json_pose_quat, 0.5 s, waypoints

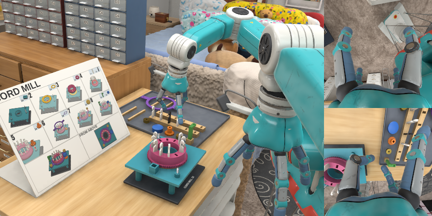R 374 -419 888, 7 -16 -98, -98 -22 -3, 25, tips 0 -19 123, 91 0 113, 0 20 123, -95 0 110. L 303 160 1045, 0 0 -100, 0 -100 0, 126, tips 0 73 123, 73 0 123, 0 -73 123, -73 0 123. Base. Camera 520 581 1380, -10 -89 -44, -99 9 5
{"right": {"position": [0.374, -0.419, 0.888], "rotation": [0.042, 0.776, -0.625, 0.078], "gripper": 0.025, "thumb": [0.000, -0.019, 0.123], "index": [0.091, 0.000, 0.113], "middle": [0.000, 0.020, 0.123], "ring": [-0.095, 0.000, 0.110]}, "left": {"position": [0.303, 0.160, 1.045], "rotation": [0.000, 1.000, 0.000, -0.001], "gripper": 0.126, "thumb": [0.000, 0.073, 0.123], "index": [0.073, 0.000, 0.123], "middle": [0.000, -0.073, 0.123], "ring": [-0.073, 0.000, 0.123]}, "base": [0.000, 0.000, 0.000]}

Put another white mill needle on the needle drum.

{"right": {"position": [0.326, -0.530, 0.837], "rotation": [0.025, 0.936, -0.341, 0.078], "gripper": 0.026, "thumb": [0.000, -0.020, 0.123], "index": [0.094, 0.000, 0.111], "ring": [-0.097, 0.000, 0.108]}, "left": {"rotation": [0.000, 1.000, 0.000, 0.000]}}
